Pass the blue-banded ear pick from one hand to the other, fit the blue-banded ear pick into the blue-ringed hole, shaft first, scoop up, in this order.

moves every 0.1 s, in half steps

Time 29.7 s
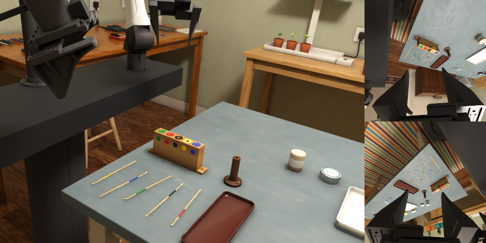C524 R454552388537590524479483596075 L500549467504586449600494498075

hold
R513508504500494494500 L494504491497494506500
R530520510500484483500 L487512479493486513500
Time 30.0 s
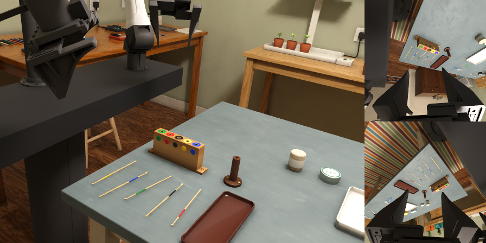C524 R455552388537590524479483596075 L500549467504586449600495498075

R549542519500470472500 L482516465486476523500
R562568526502458465467 L479520450482466530500
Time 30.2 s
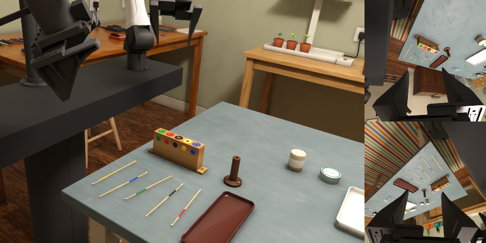C524 R456554388540588525476484596075 L499549466504585448600497502075

R569584533500450460500 L473522442479460535500
R575592536502446456500 L472520435476456538500
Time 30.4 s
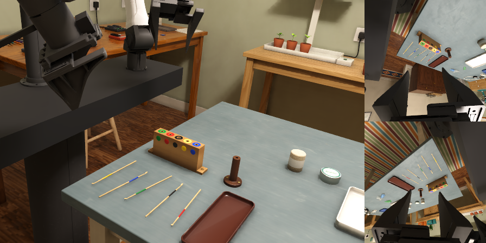C524 R459560390542586530466485593051 L498551463502584445599504510075

R576596537500446455500 L470518433474454540500
R575596538500444452500 L472516435473452541500
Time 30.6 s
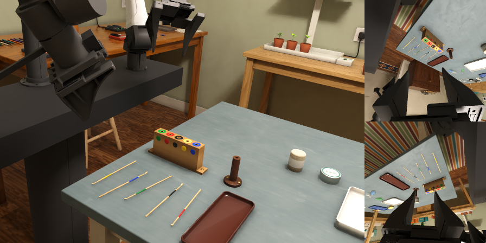C524 R462568392544583535455487588042 L496552460501581442597512519075

R575592538499444450500 L472516435473450541500
R575588538500446449500 L473516433473450541500
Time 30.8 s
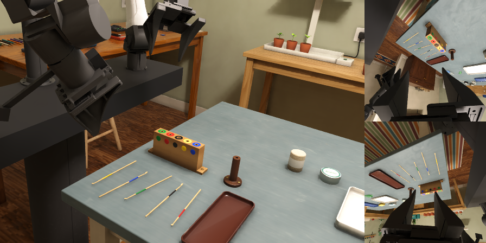C524 R465576395545579541444490582042 L494554456501578438593521529075

R572588538499446450500 L478510435472450537500
R566590536500450452500 L485500436469448534500
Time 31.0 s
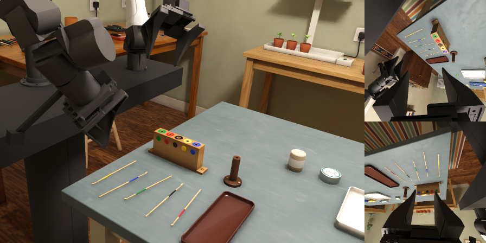C524 R468584397546576546435494576042 L492555453502575434588531537075

R555590533500456460500 L487502442472450531500
R542590526500464469500 L487512448477454528500
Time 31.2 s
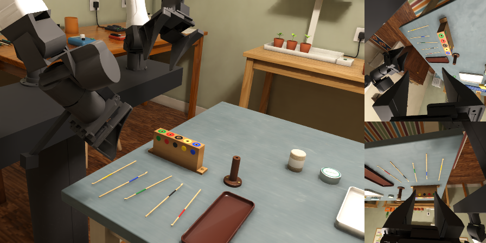C524 R471592399546572551428498569042 L491557449503572431581539544075

R523578520501474482500 L487518462486464523500
R504562516503484492500 L487522476493476516500
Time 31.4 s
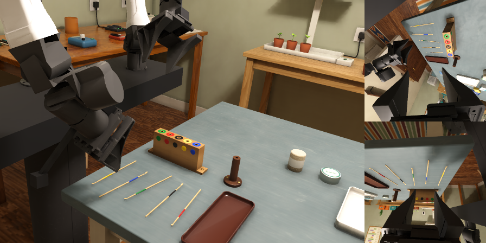C524 R472599401545571554423500564042 L489558447505570429574546550075

R494540511503490497500 L493518487
R494520508
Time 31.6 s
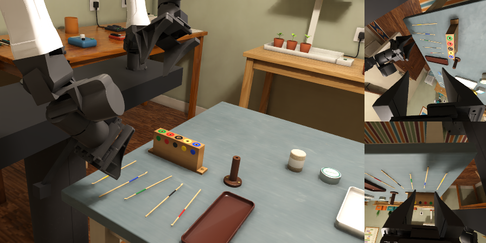C524 R472603401544571555422500563042 L489559446506569428570549552075

L499512496500494503500
L500510497
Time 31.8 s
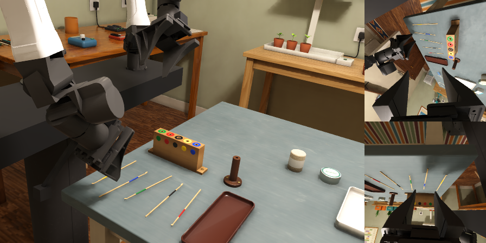C524 R472603401544571555422500562042 L488559445506569428569549553075

R496506507501496499476
R501512504500500497500
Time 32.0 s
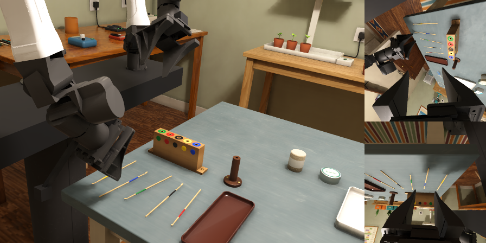C524 R472603401544570555422500562034 L489559445506569427569550553075

R511524500497504494500
R513540501496506493500
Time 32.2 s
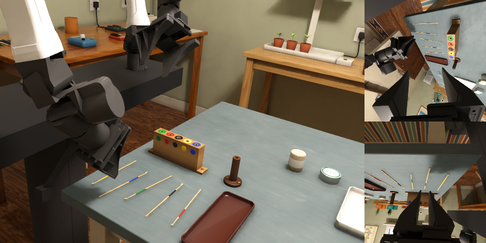C524 R473603401545570555422501562018 L489559445506568427569550553075

R508552506494506494500
R501552507
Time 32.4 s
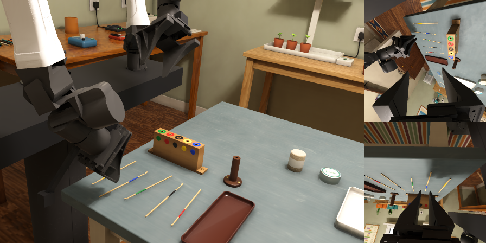C524 R474607401546570554422503563018 L489559445506568427569550553075

R497542506497504500500
R497530503
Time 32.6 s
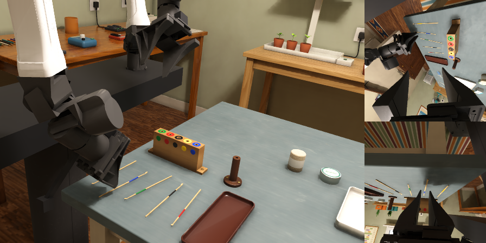C524 R473611402546571554422502563018 L489559445506568427569550553075

R500522500500502500500
R506518500499502499500
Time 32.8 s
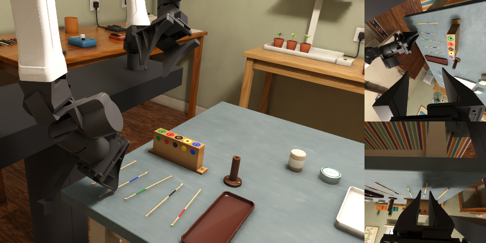C524 R473612402547570554423503563018 L489559445506568427569550553075

R511514500499502499482
R514510500
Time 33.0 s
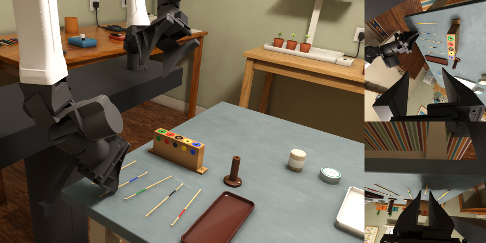C524 R473613402547571554423503563012 L489559445506568427569550553075

R516506499
hold
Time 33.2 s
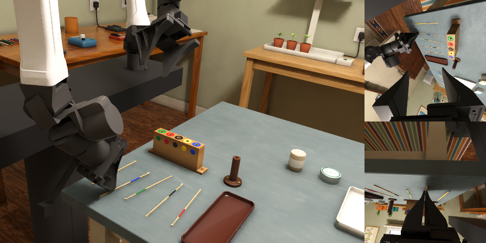C524 R473613402547570554423503563002 L489559445506568427569550553075

hold
hold
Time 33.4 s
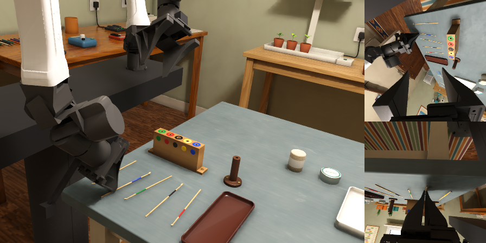C524 R474613402547570553423503564002 L489559445506568427569550553075

R503504500 L499510499501498501500
R492492503500502506500 L500510489497488506500
R479478504504502510500 L500510475491478511500
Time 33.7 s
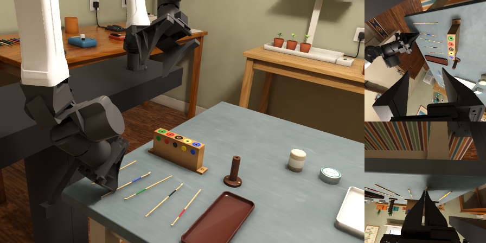C524 R474613402547570553423503564002 L489559445507568427568550553075

R476448507510508510500 L499510459484468518500
R480414508518514507500 L497510449477460525500
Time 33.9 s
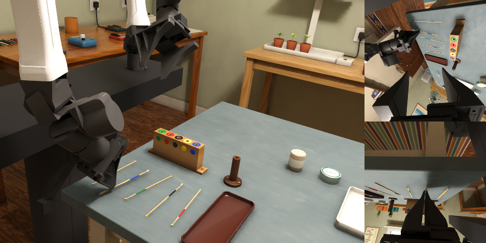C524 R473610402547570553424502565002 L488560442508567426563554556075

R487386510527524499500 L497510441473454530500
R490370510535530493500 L496506436470450532500
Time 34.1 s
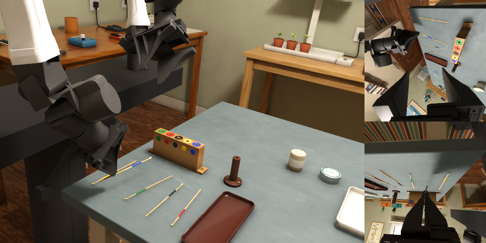C524 R474601402552566554427502568002 L487561439511564424554561559075

R487370507537532492500 L495506435469448534500
R486378506537532492500 L493502434469446534500
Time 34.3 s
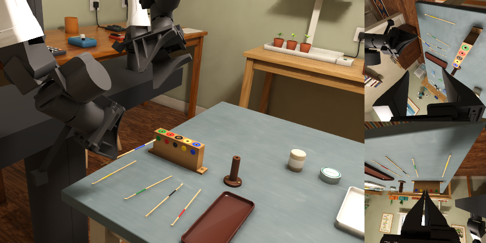C524 R474591401559559554432501573002 L486563436514561422543567560075

R489404506528524492500 L495502435467446535500
R487434504520516494500 L497502438467446535500
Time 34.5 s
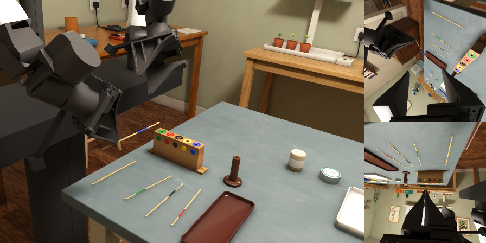C524 R475582401566553554437501577002 L484564432517558421531573561075

R484470504 L499504439467446535500
R482494504508504506500 L499504442469448534500
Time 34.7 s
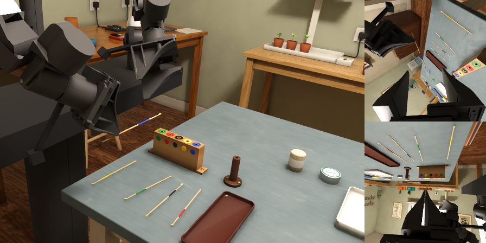C524 R475579401568551553438500578002 L483566428522556420519578559075

L496506442470450532500
L496504442470454530500
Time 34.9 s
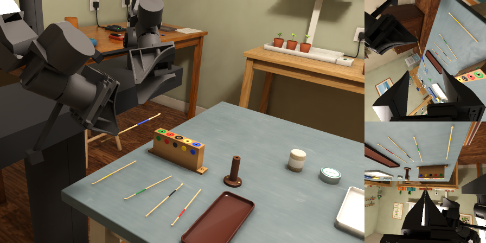C524 R475579401567551553438499579002 L482567425525554420508582557075

L499502434472464525500
L504502425474472520500
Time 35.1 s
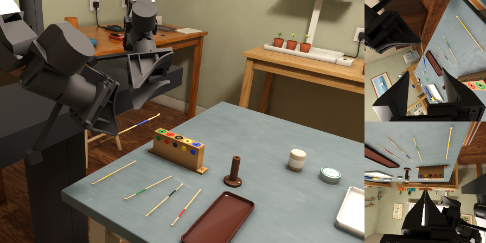C524 R475579401567551553438499579002 L481569421528552419499584554075

L514510424482484513500
L521512422484492507500
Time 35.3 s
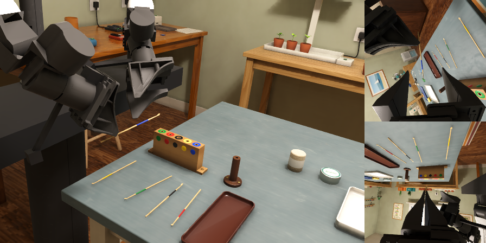C524 R475579401567551553438499579002 L481573417529553420494584553075

L521506431487498501500
L519506451493502499500
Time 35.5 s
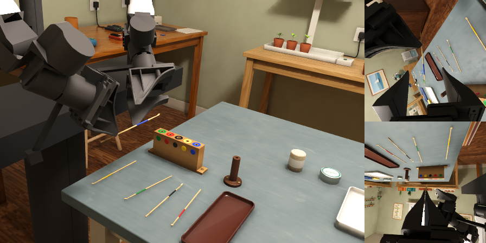C524 R475579401567551553438499579002 L483574413530551420493585552075

L513502470
hold
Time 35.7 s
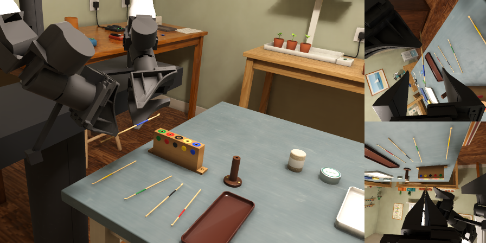C524 R475579401567551553438499579002 L483575411530552420493585552075

hold
hold
L506498480
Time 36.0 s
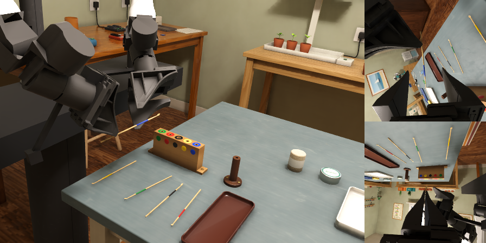C524 R475579401567551553438499579002 L484575411530551419493585552075

L507504473496502499460
L511508463496502499460
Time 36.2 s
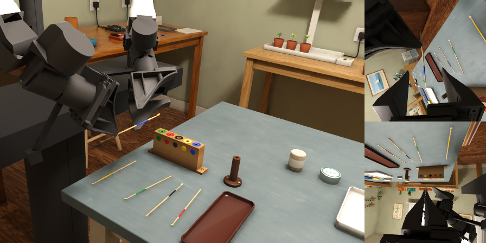C524 R475579401567551553438499579002 L484575411530551419494585552075

L516508462496502499460
L514504466494500500475
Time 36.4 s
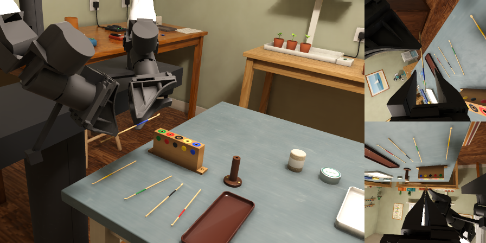C524 R475579401567551553438499579002 L484577408529552420494585552033

L513500473494500500467
hold
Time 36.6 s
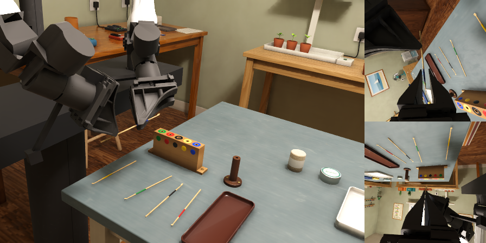C524 R475579401567551553438499579002 L485578407530551420493585552015

hold
hold
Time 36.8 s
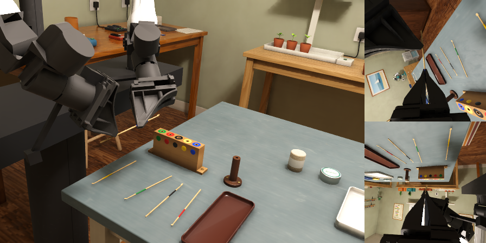C524 R474580401567552553438499579002 L485577406529551419493586551002

R490500504506500503516
hold
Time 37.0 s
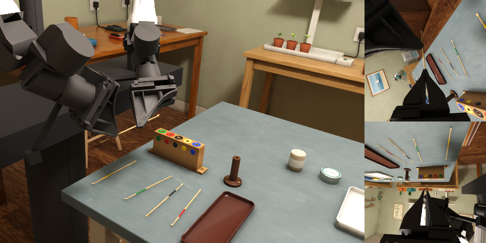C524 R474580401567552553438499579017 L485577406529551419493586551002

hold
hold
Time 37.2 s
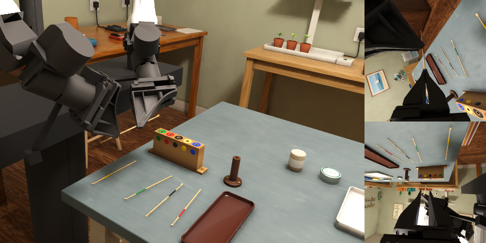C524 R474579401567551554438498579018 L485578406529551419493586551002

R490500504503500503527
R489490500503498503500
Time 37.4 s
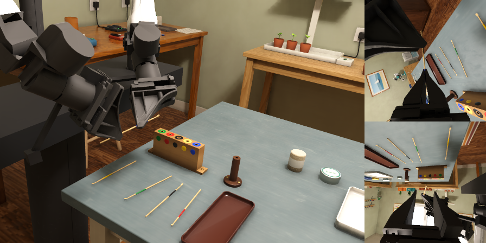C524 R474579401567551554438498579045 L485578406529551419493586551002

R483478497501496504500 L506496492499502499500
R467462493501494507500 L507488496501506490500
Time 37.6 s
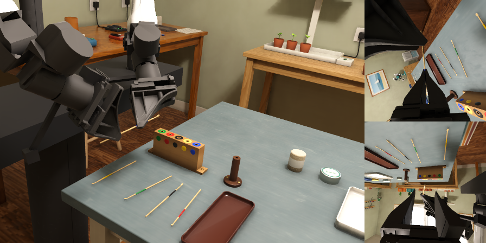C524 R473579401566552554438497579045 L485578406529551419494586551002

R453444490503492508500 L511480503506512480500
R441424486503490506500 L517482520513520468500
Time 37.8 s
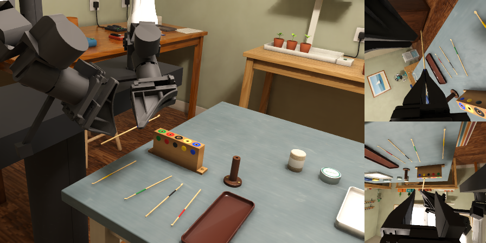C524 R471575400566553554438497578045 L486578407530551419498585553002

R427412483 L525480534519524459500
R424410480504492504500 L534472540519528451500
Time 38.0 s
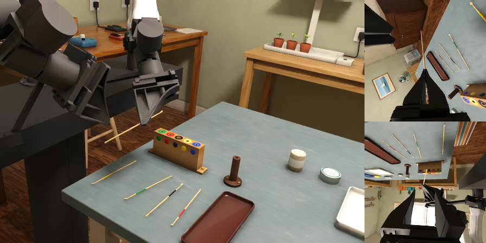C524 R467568397567552554438499578045 L488576408531551419507583555002

R428414479503494503500 L539474543520528446500
R448430479501496499500 L541480544523530443500
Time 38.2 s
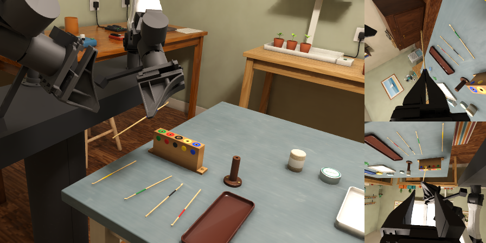C524 R464561394568551553438500579045 L491572410533548419520580556002

R469448480500498497500 L539486545524530445500
R483468489500498497500 L541486544524530445500
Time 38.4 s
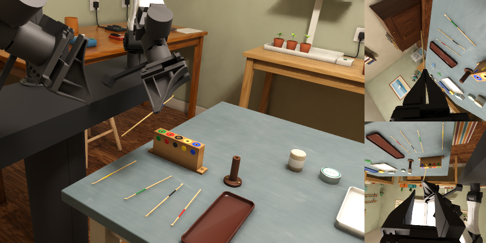C524 R462557392568551552439501579045 L494570412534548419533575558002

L539486543521528445500
L539486540521528445500
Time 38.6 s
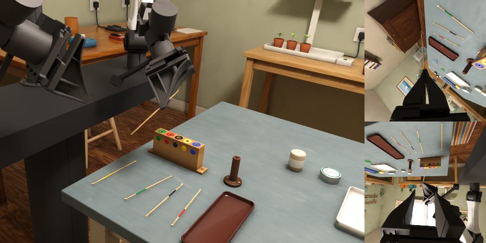C524 R461557392568551552439500579045 L497569414535547419542570558002

L539488537520528443500
L542484534516528442500
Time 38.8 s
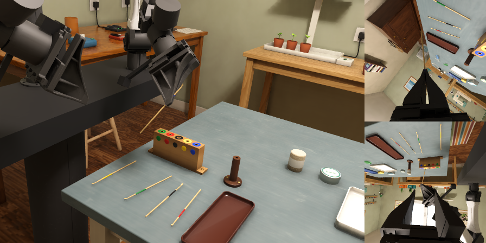C524 R460557392567552553439500579045 L500567416537545419553562558002

L544480530513528442500
L544480527511528441500
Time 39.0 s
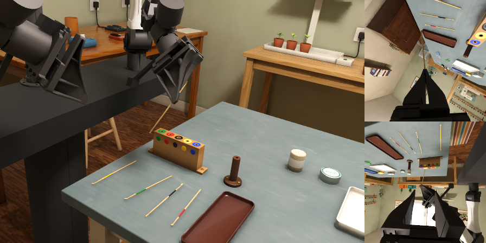C524 R460558392567552553439499579045 L504567418538543418565550557002

L544478524509528441500
L542478520507528439500
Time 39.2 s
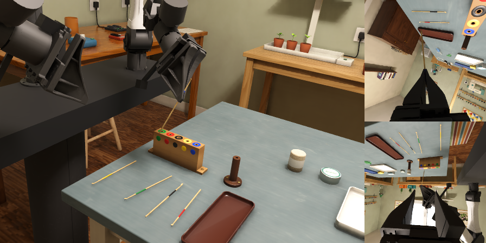C524 R460558392567552553439499579045 L507566420539541418574540555002

L542482523510528439500
L542496523511528441500
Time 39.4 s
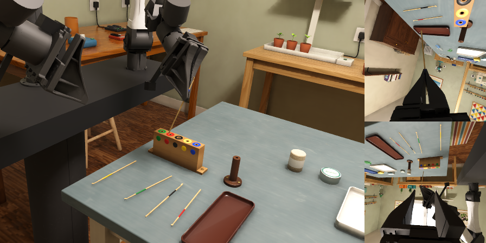C524 R460557392567552553439499579045 L510566422540539417581529552002

L542508523514528443500
L542512523513526445500
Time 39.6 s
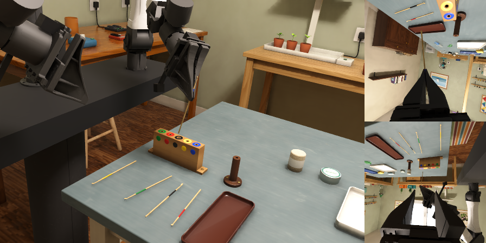C524 R460557392567552553439499579045 L513566424540537416586517548002

L541516521511524449500
L532524518510520459500
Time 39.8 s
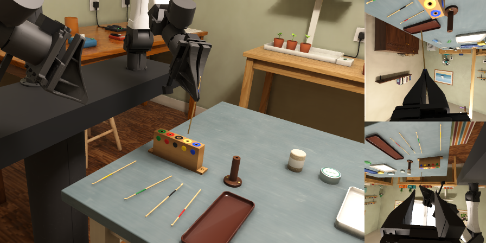C524 R460557392567552553439499579045 L516567425540535415589506545002

L524530518509514469500
L513532513506510483500
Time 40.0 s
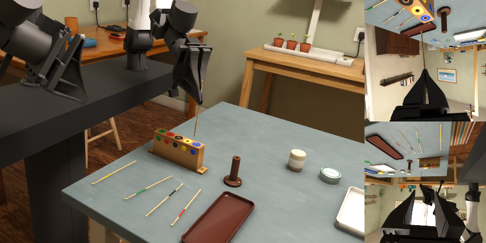C524 R460557392567552553439499579045 L518570427540535415591499542002

L504530510504506493500
L500524506
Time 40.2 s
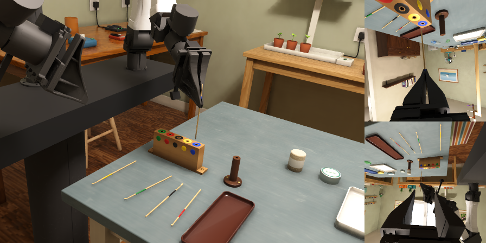C524 R460557392567552553439499579045 L518572427540535415591497541002

hold
hold
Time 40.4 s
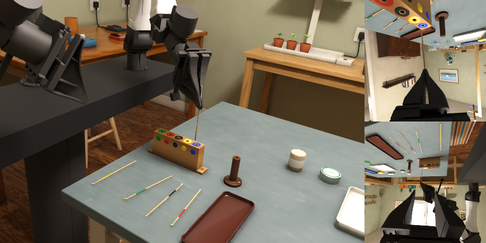C524 R460557392567552553439499579045 L518572427539535415591497541002

hold
L504510504499490499500
